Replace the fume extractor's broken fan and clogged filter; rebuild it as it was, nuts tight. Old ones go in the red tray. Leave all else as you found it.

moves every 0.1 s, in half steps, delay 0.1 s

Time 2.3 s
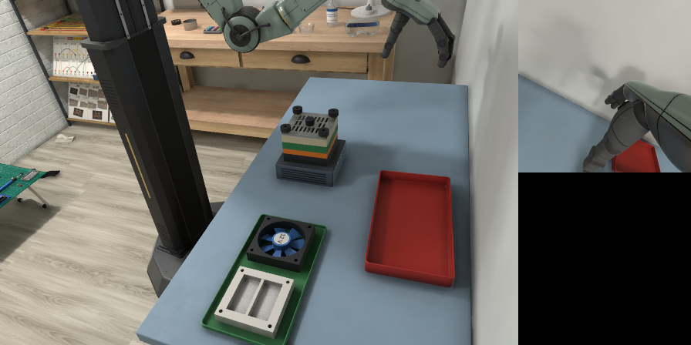C536 R585593483500600500586500449115t519487648i527625649m505626650r484626645e483576515

hold
R492500498
R480502493
R459504484500502500500
R433504476500506500500
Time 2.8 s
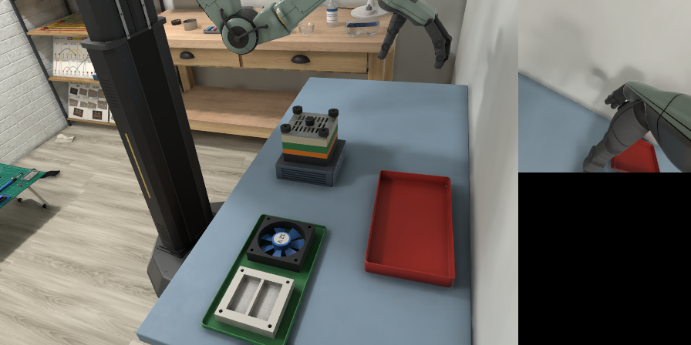C536 R582594482500600500586500448115t519487648i527625649m505626650r484626645e482577514

R413504469500506500500
R398506464500506500500
R390508461501506502500
R388508461501506502500
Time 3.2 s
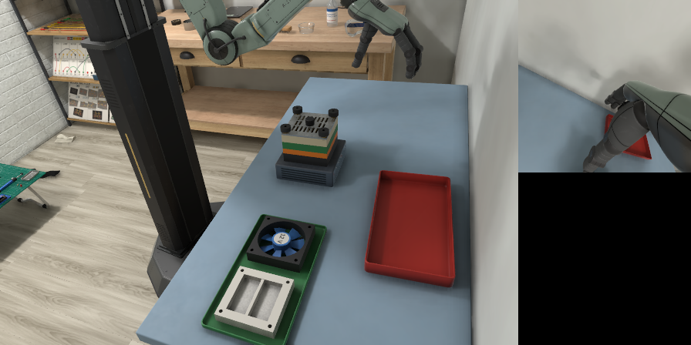C536 R563595474501600500583499444115t519487648i527625649m505626650r484626645e469583515

R389508460501508502500
R388508461499508503500
R388508461499508503500
R390508461501506502500
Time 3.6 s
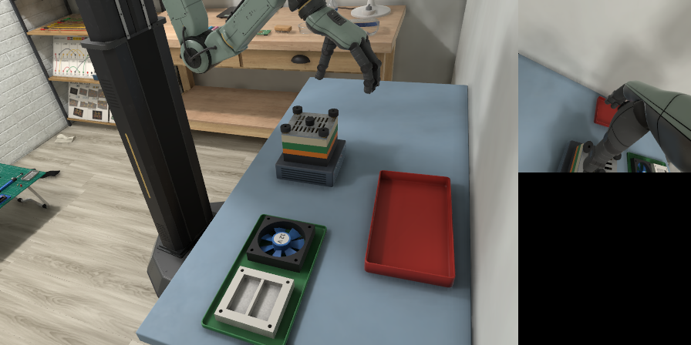C536 R538596466501600500580499440115t519487648i527625649m505626650r484626645e452588517

R389508460501506502500
R389508460499508503500
R401508464499508503500
R419506471
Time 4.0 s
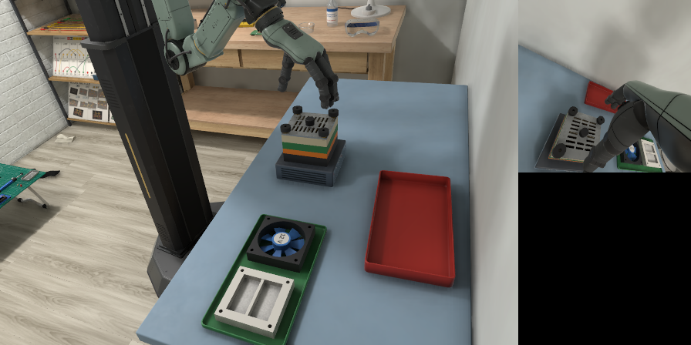C536 R514598457501600500577499436115t519487648i527625649m505626650r484626645e439590523

R441504478499504503500
R467504487
R485502495
R496500498
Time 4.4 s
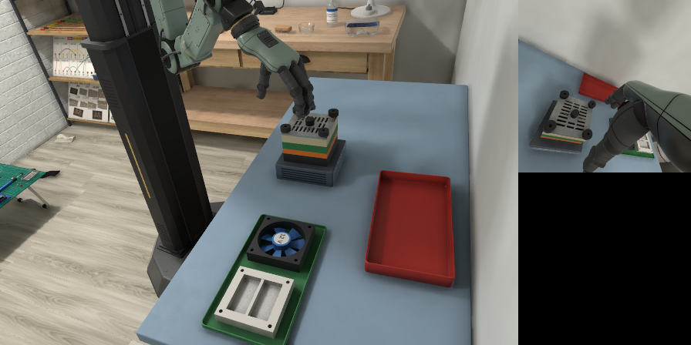C536 R503599453501600500575499434115t519487648i527625649m505626650r484626645e434590527

R499500498
hold
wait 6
Ri501500500r500497500
Ri502500500m501500500r500471500
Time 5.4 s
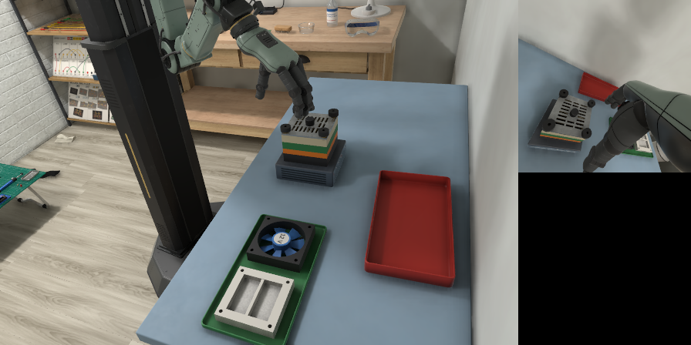C536 R503599453500600500575500434115t519487648i527625649m505626650r484626645e434590527

Ri503500500m502500500r501436480
Rm503500500r502433450
Rr503459443
Rr502487462
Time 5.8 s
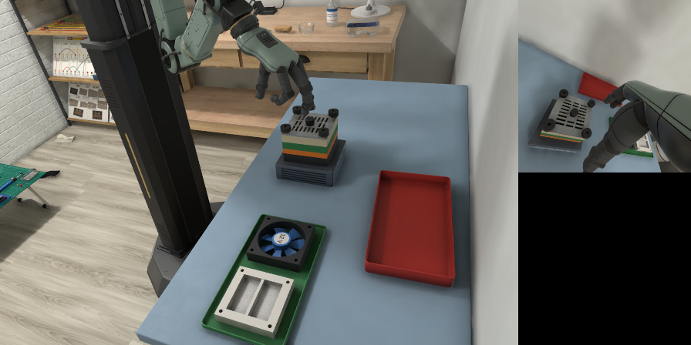C536 R503599453500600500575500434115t519487647i530625649m508626650r485553608e434590527

hold
Rr500500493
R501500502500502500500t500502501i500496501m500498500r500501495
R502502508500508500500t500505501i500492501m500494500r500501497
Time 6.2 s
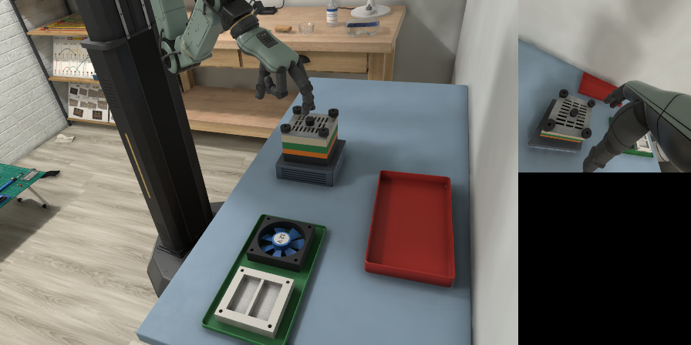C536 R503599453500600500575500434115t519487647i530625649m508626650r487548582e434590527

R504506516500516500500t500508501i500490500m500491500
R511512531500532500500t500510501i500490500m500490500
R515516542501546502500t500509501i500490500m500490500
R515518547500550500500t500506500i500490500m500490500
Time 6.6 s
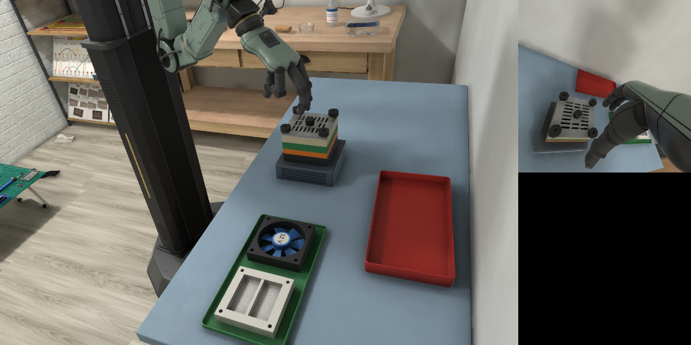C536 R504601458500600500562500421098t520496649i530611650m508615650r487548580e432590530

R515518547500550500500t500504498i500490500m500490500
R515518547500550500500t500503498i500490500m500489500
R518518547500552500500t500506500i500490500m500489500
R518518547500552500500t500509500i500489500m500489500
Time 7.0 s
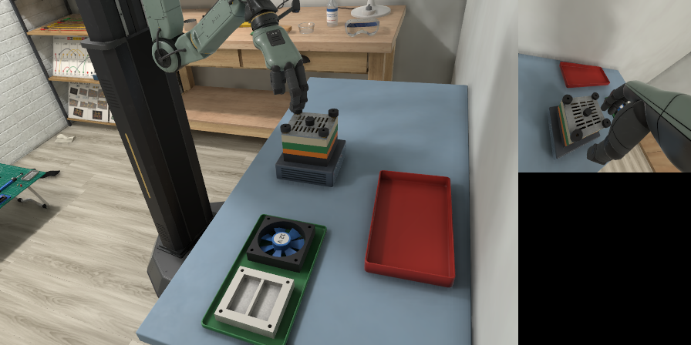C536 R507605469500600500527500404077t520504649i530598650m508601650r487548580e428590531

R516514539500544500500t500511500i500489500m500490500
R511512531503534501500t500511500i500495500m500490500
R508508518503520501500t500511500i500496500m500495500
R504504507503508501500t500511500m500496500
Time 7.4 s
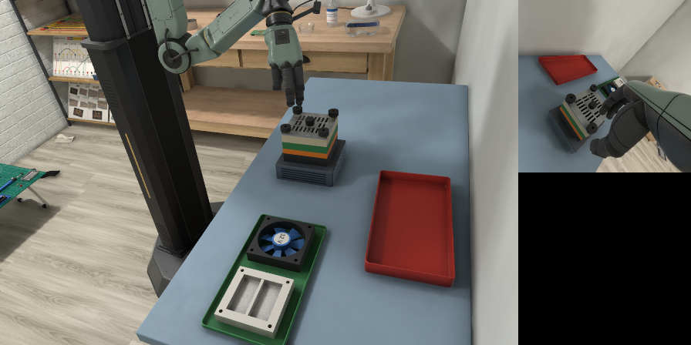C536 R511608477500600499496499400052t520516649i530587650m508588650r487548580e433590528

Rt499500500m500499500
Rt500511498i500493498m500492498r500500498
Rt500501500i501500500m500499500r500500499
Rt500504500r500500501
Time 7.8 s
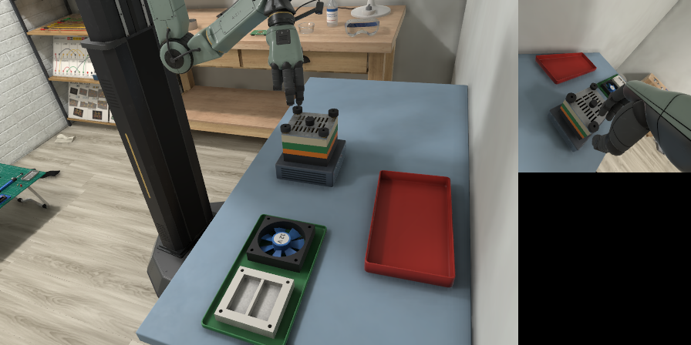C536 R511608477500600500494500400036t519526648i530581649m508582649r487548579e434590528

Rt501508499i500498500m500498500r500500499
Rt500502500i500501500m500501500r500500501
hold
Rr500500501
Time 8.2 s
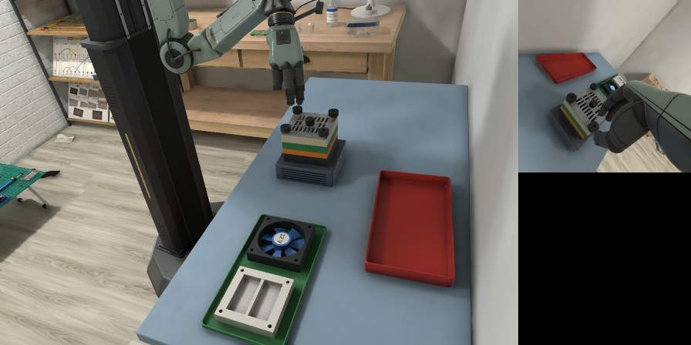C536 R511608477500600500494500400034t520530648i531583650m508583649r487548579e434590528

hold
hold
R503518498
R507536496
R505538497
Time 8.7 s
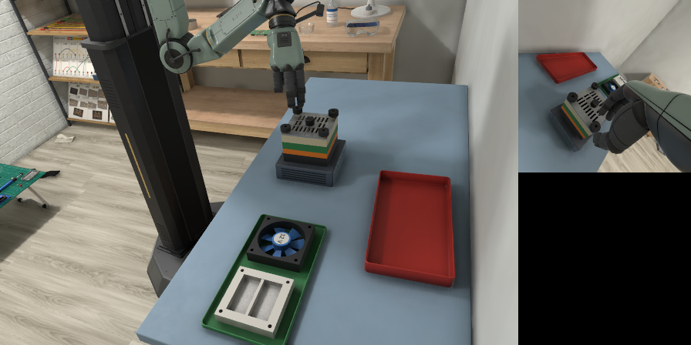C536 R511611477500600500495500400037t520528648i531585650m508585650r487548580e434590528

R502528499
R500518500
R500510500t500502500i500499500m500499500
Rt500505500i500495500m500495500
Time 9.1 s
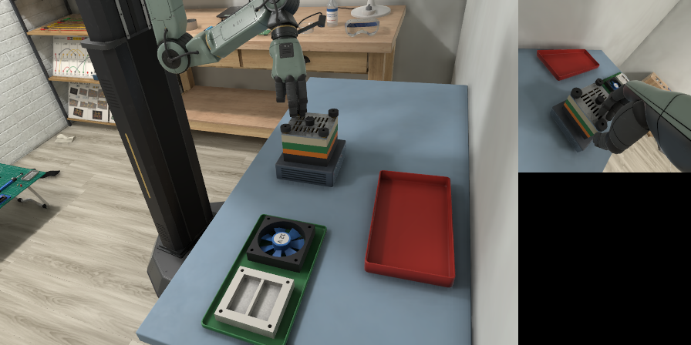C536 R512616476500600500494500400037t520528648i531585650m508585650r487548580e432590529

Rt500508500i500492500m500492500
R500500500t500509500i500490500m500490500
Rt501509498i499496499m500496499r500500499
Rt500498500i500499500m500499500r499500500
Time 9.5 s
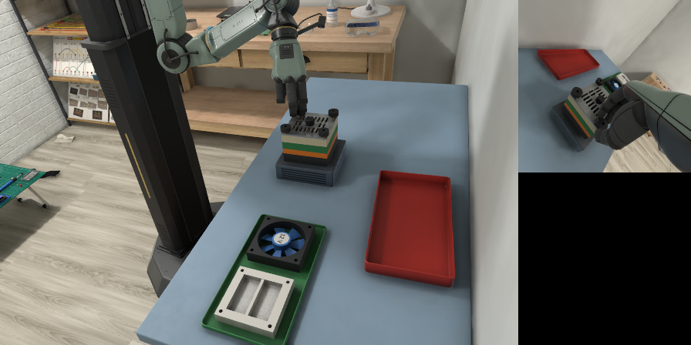C536 R512617476500600500495500400019t520537649i531576650m508575650r487548580e432590529

Rt500499500i500499500
Rt501515496i499491498m499492497r500500498
Rt503531489i497484495m499485494r501500496
Rt504534486i497483494m499484493
R500500500500498500500t503526490i498487495m500489495r500500496
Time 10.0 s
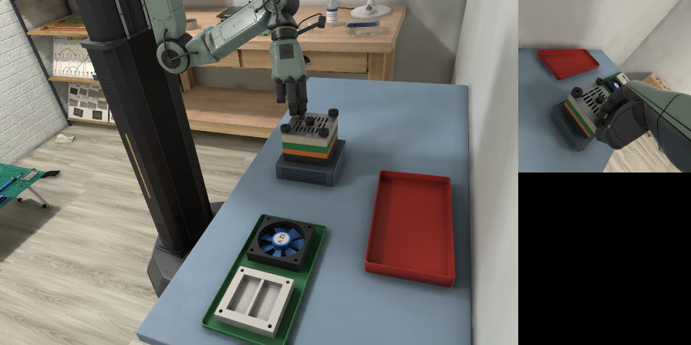C536 R512617476500600500495500400015t520539648i531573650m508573649r486548577e432590529

R500498500500482500500t502520493i499490496m500492497r500500497
R500498500500464500500t502517494i499491497m500493497r500500497
R500500500500446500500t501516495i498492498m500494498r500501497
R500500500500432500500t501516495r500501497
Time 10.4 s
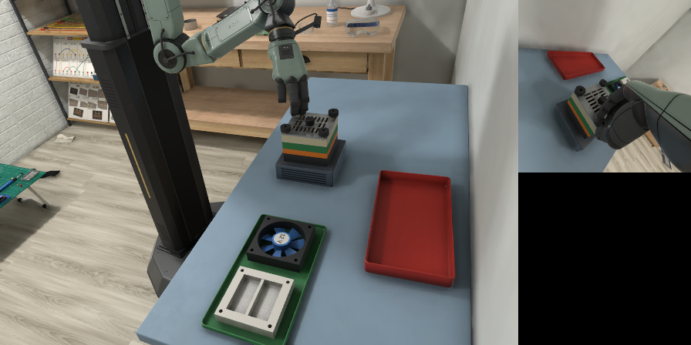C536 R512617476500600500508500400014t520539648i531573649m508573649r487548573e428590530

R498500501500432500500i498491497m500493497r500501497
R497500499499436498500t501517495r500501497
R500500500501438497500t501515495i499491497m500493497
R500500500501440497500
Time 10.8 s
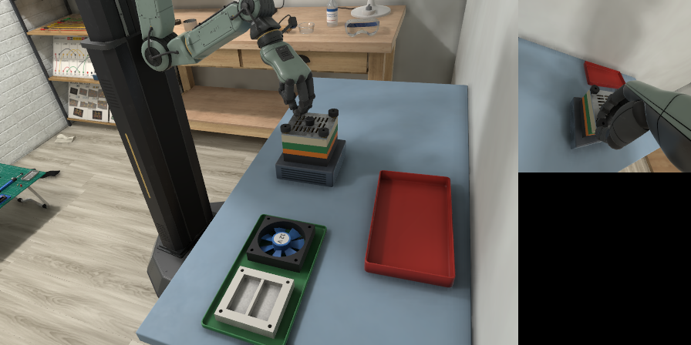C536 R512617476499600500556500417015t520539648i531574650m508573649r487550569e419589535

R500500500500442500500i499492498m500494498r500502499
R500500500500444500500t501516495
R500500500500442500500i498492497
R500500500500440500500
